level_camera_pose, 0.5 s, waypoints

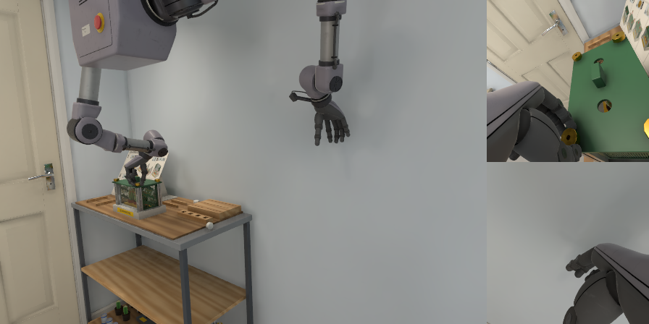R 275 87 1036, 0 100 0, 66 0 75, 96, tips 15 -12 123, 26 105 124, 5 106 125, -16 106 122, -40 102 103. L -492 277 1379, 0 100 0, 97 0 -23, 18, tips 15 -30 124, 22 -63 125, 5 -64 124, -12 -41 58, -27 -38 54. Base. Camera 453, -1 14 99, 100 4 0
R569522509500600500566500575096t500500500i500500500m500500500r500500500l500500500 L377569595500600500597500477018t500500500i500500500m500500500r500500500l500500500 B500500500

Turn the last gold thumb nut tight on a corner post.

L377569594500600500526500403003t503472489i499515495m500512495r500499498l500499498
